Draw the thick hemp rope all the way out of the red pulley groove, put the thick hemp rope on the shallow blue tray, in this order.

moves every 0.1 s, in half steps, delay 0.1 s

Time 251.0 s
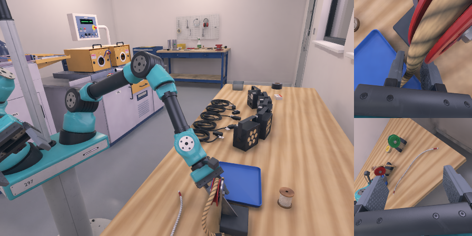C522 R416561343571549449430548447094 L531622379551569448414537464030

hold
L500500500
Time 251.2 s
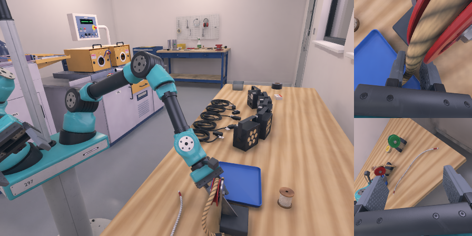C522 R416561343571549449430548447094 L531622379551569448414537464023

hold
hold
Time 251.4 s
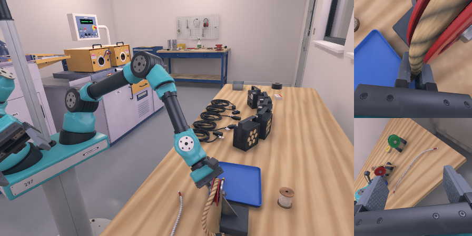C522 R416561343571549449430548447094 L531622379551569448414537464011

hold
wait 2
L500474513501500503500
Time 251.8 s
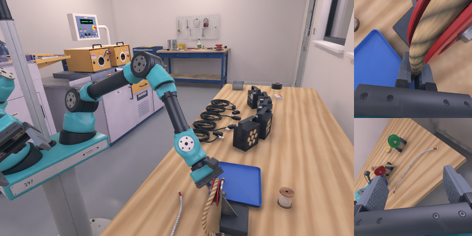C522 R416561343571549449430548447094 L531622379551569448414537464010

L498448525
L492428529502500501500
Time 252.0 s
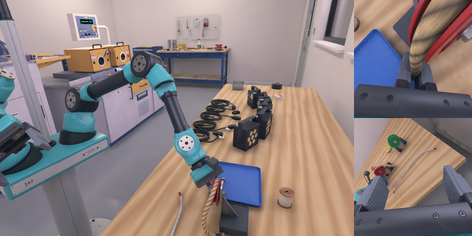C522 R416561343571549449430548447094 L531620380550569448414536465010

L486422529
L478412526502500501500
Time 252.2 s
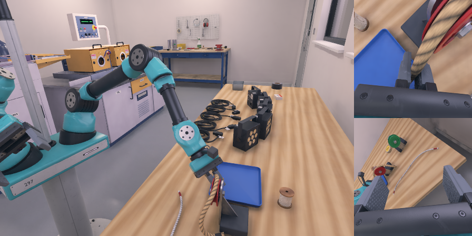C522 R416561343571549450430548447094 L531612384550570449414536465010

L470410521
L461406514
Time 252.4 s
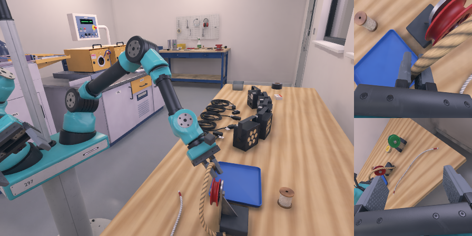C522 R416561343571549450430548447094 L528603387550570449414536465010

L460408512
L460406505
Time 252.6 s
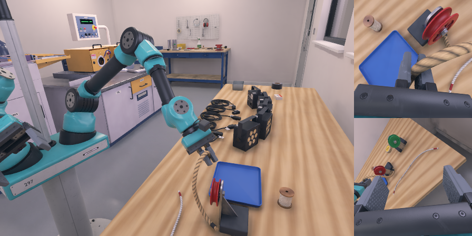C522 R416561343571549450430548447094 L524592388550570449414536465010

L461408502498500499500
L465408499
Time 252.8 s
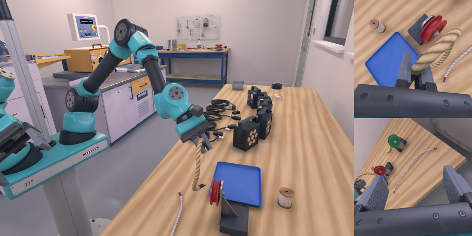C522 R416561343571549450430548447094 L520582389550570449413536465010

L472406497499500497500
L478410497497498497500
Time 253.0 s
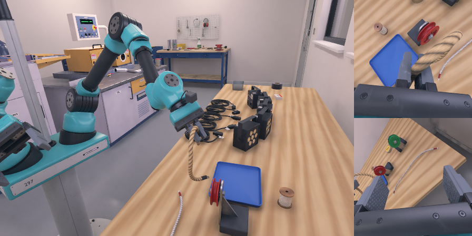C522 R416561343571549450430548447094 L516572389550569448414536465010

L486416497497498497500
L492426497
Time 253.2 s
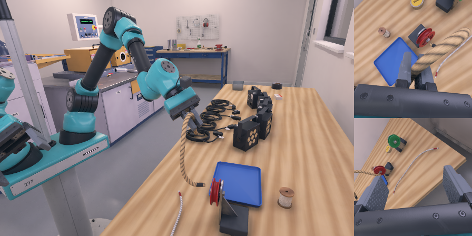C522 R416561343571549449430548447094 L513562389551568448414536464010

L496436499
L500464500501498498500
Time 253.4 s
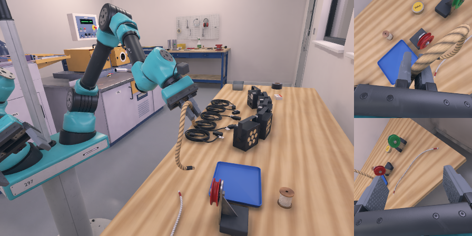C522 R416561343571549449430548447094 L512553389551567447414537464010

hold
L500500500
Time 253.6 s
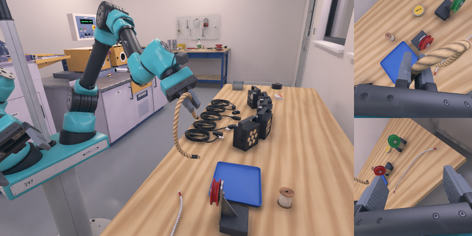C522 R416561343571549449430548447094 L512549389552567447415537464010

hold
hold
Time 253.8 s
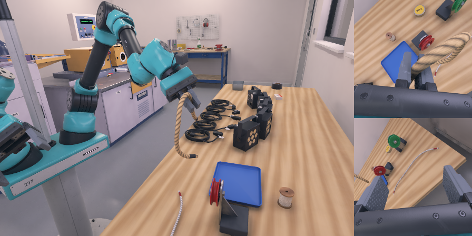C522 R416561343571549449430548447094 L512549389552567448415538463010

hold
hold
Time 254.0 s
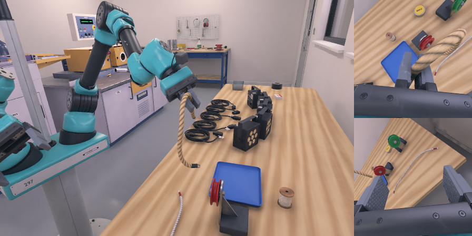C522 R416561343571549449430548447094 L512549389552567448415538463010

hold
hold
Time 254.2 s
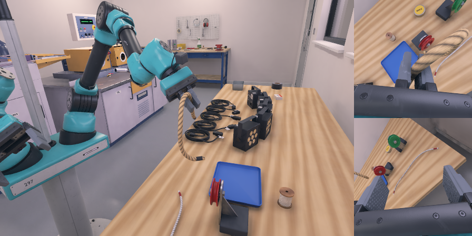C522 R416561343571549449430548447094 L512549389552567448415538463010

hold
hold
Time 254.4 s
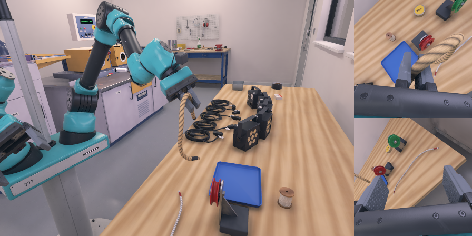C522 R416561343571549449430548447094 L512549389552567448415538463010

hold
hold
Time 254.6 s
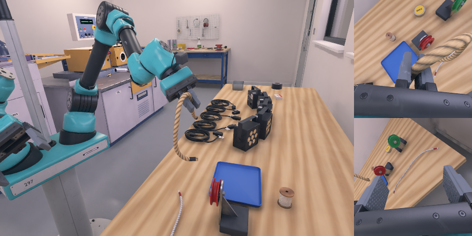C522 R416561343571549449430548447094 L512549389552567448415538463010

hold
hold
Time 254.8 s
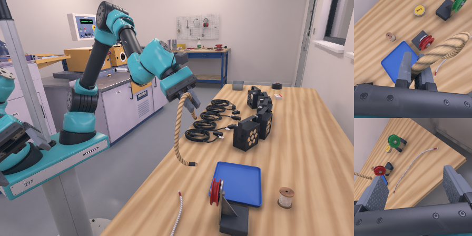C522 R416561343571549449430548447094 L512549389552567448415538463010

hold
hold
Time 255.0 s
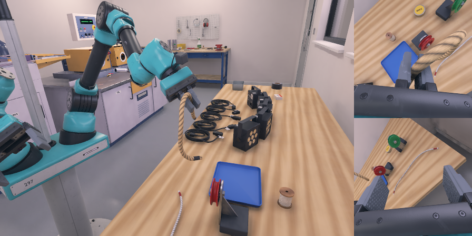C522 R416561343571549449430548447094 L512549389552567448415538463010

hold
hold
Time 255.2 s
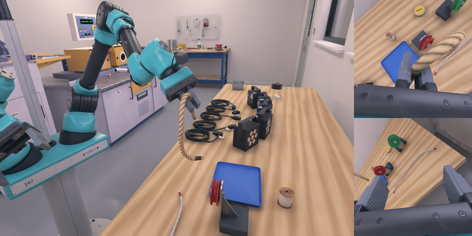C522 R416561343571549449430548447094 L512549389552567448415538463010

hold
hold
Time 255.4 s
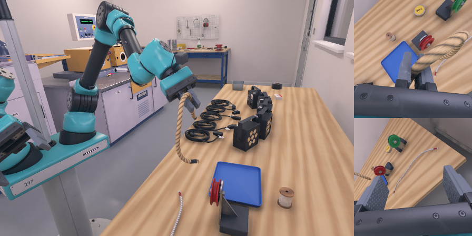C522 R416561343571549449430548447094 L512549389552567448415538463010

hold
hold
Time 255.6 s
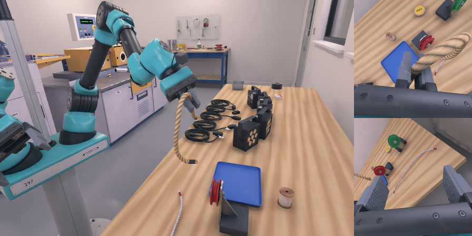C522 R416561343571549449430548447094 L512549389552567448415538463010

hold
hold
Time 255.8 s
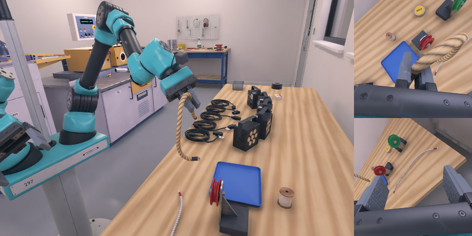C522 R416561343571549449430548447094 L512549389552567448415538463010

hold
hold
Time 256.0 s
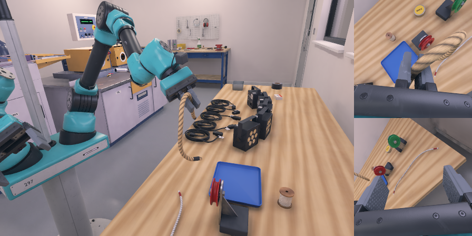C522 R416561343571549449430548447094 L512549389552567448415538463010

hold
hold
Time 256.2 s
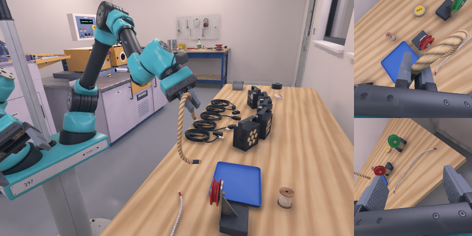C522 R416561343571549449430548447094 L512549389552567448415538463010

hold
hold
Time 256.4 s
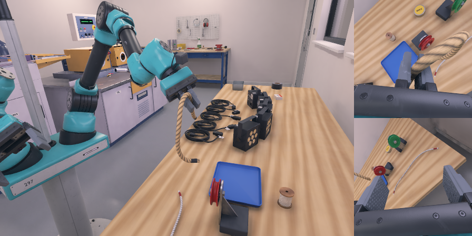C522 R416561343571549449430548447094 L512549389552567448415538463010

hold
hold
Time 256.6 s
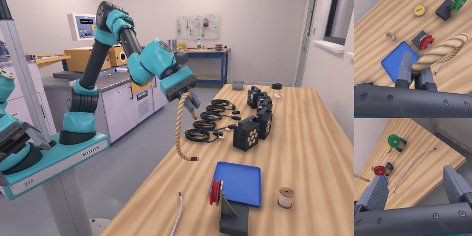C522 R416561343571549449430548447094 L512549389552567448415538463010

hold
hold
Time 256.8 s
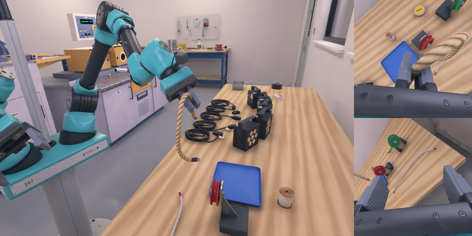C522 R416561343571549449430548447094 L512549389552567448415538463010

hold
hold
